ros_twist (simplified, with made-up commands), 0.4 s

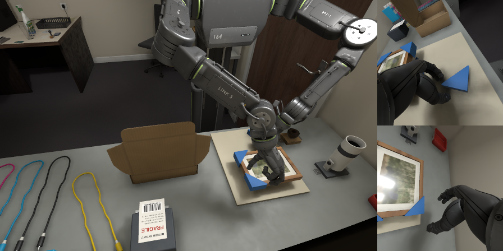R 610 -50 153, 2 -29 -96, 65 73 -21, 61, tips 13 2 105, 20 76 106, 5 76 106, -8 34 56, -18 33 50. L 387 94 37, -26 10 -96, -30 94 18, 39, tips 12 -13 104, 20 -65 105, 5 -65 105, -8 -33 54, -18 -33 48. Base. Camera 879 -330 650, -72 14 -68, 19 98 0

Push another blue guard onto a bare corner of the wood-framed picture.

right_twist: {linear: {x: 0.000, y: 0.000, z: 0.000}, angular: {x: 0.00, y: 0.00, z: 0.00}}
right_gripper: {position: 0.061}
right_thumb: {thumb_x: 0.000, thumb_y: 0.000, thumb_z: 0.000}
right_index: {index_x: 0.000, index_y: 0.000, index_z: 0.000}
right_middle: {middle_x: 0.000, middle_y: 0.000, middle_z: 0.000}
right_ring: {ring_x: 0.000, ring_y: 0.000, ring_z: 0.000}
right_little: {little_x: 0.000, little_y: 0.000, little_z: 0.000}
left_twist: {linear: {x: 0.000, y: 0.000, z: 0.018}, angular: {x: 0.00, y: 0.00, z: 0.00}}
left_gripper: {position: 0.039}
left_thumb: {thumb_x: 0.000, thumb_y: 0.000, thumb_z: 0.000}
left_index: {index_x: 0.000, index_y: 0.000, index_z: 0.000}
left_middle: {middle_x: 0.000, middle_y: 0.000, middle_z: 0.000}
left_ring: {ring_x: 0.000, ring_y: 0.000, ring_z: 0.002}
left_little: {little_x: 0.001, little_y: 0.001, little_z: 0.003}
cmd_vel: {linear: {x: 0.000, y: 0.000}, angular: {z: 0.000}}
